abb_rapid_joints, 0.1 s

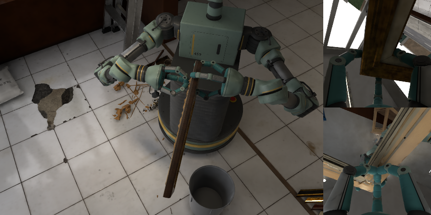R joints 73 35 -36 103 -74 64 67, 478 -26 967, 0 100 -2, -93 1 36, 0, tips 0 -6 134, 6 4 134, -4 3 134. L joints 86 34 -47 94 -62 56 108, 498 0 1030, 0 -100 3, 42 -2 -91, 76, tips 0 49 146, 37 -23 147, -41 -19 147. Torso joints 24. Camera 1131 64 1713, -57 -16 -81, -26 97 -1
T_ROB_R: MoveAbsJ [72.6,35.1,-35.5,103.0,-73.9,63.9,66.5], vmax, fine, tool0;
T_ROB_R: g_MoveTo 0.0;
T_ROB_R: Set_thumb [0.0,-6.5,134.4];
T_ROB_R: Set_index [5.7,3.7,134.4];
T_ROB_R: Set_middle [-4.1,3.1,133.7];
T_ROB_L: MoveAbsJ [86.1,33.7,-47.4,94.0,-61.7,56.2,107.9], vmax, fine, tool0;
T_ROB_L: g_MoveTo 76.0;
T_ROB_L: Set_thumb [0.0,49.3,146.1];
T_ROB_L: Set_index [36.8,-22.6,146.5];
T_ROB_L: Set_middle [-41.5,-18.7,146.8];
Set_torso [23.7];

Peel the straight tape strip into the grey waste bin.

T_ROB_R: MoveAbsJ [72.5,36.3,-34.6,102.9,-72.9,65.0,65.7], vmax, fine, tool0;
T_ROB_R: g_MoveTo 27.4;
T_ROB_R: Set_thumb [0.0,15.2,113.9];
T_ROB_R: Set_index [-21.7,-12.4,102.9];
T_ROB_R: Set_middle [21.3,-11.7,102.9];
T_ROB_L: MoveAbsJ [86.4,33.9,-47.4,93.7,-61.9,57.0,106.7], vmax, fine, tool0;
T_ROB_L: g_MoveTo 60.9;
T_ROB_L: Set_thumb [0.0,11.6,135.0];
T_ROB_L: Set_index [-6.0,4.1,123.2];
T_ROB_L: Set_middle [7.0,3.9,121.9];
